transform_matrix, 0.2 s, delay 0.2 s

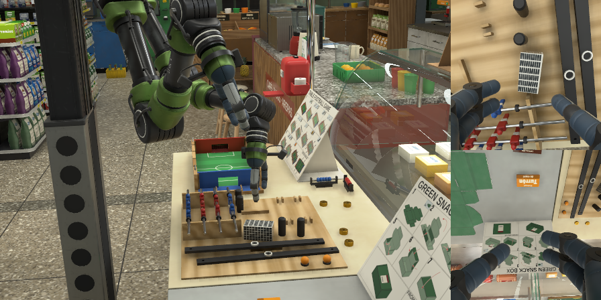R 345 -665 1279, 35 2 -94, -6 100 0, 36, tips 0 -27 145, 12 26 147, -12 26 147. L 431 -255 958, 4 11 -99, -30 -95 -11, 58, tips 0 38 145, 12 -37 146, -12 -37 146. Base. Camera 234 -1723 1559, 7 95 -31, 100 -8 -4
right matrix: -0.936 -0.062 0.347 0.345 -0.057 0.998 0.023 -0.665 -0.347 0.002 -0.938 1.279; gripper: 0.036; thumb: 0.000 -0.027 0.145; index: 0.012 0.026 0.147; middle: -0.012 0.026 0.147
left matrix: 0.954 -0.299 0.036 0.431 -0.301 -0.948 0.105 -0.255 0.003 -0.112 -0.994 0.958; gripper: 0.058; thumb: 0.000 0.038 0.145; index: 0.012 -0.037 0.146; middle: -0.012 -0.037 0.146
base: 0.000 0.000 0.000

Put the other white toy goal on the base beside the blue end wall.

right matrix: -0.936 -0.062 0.347 0.345 -0.057 0.998 0.023 -0.665 -0.348 0.002 -0.938 1.250; gripper: 0.035
left matrix: 0.954 -0.299 0.036 0.431 -0.301 -0.948 0.106 -0.254 0.003 -0.112 -0.994 0.929; thumb: 0.000 0.039 0.145; index: 0.012 -0.036 0.147
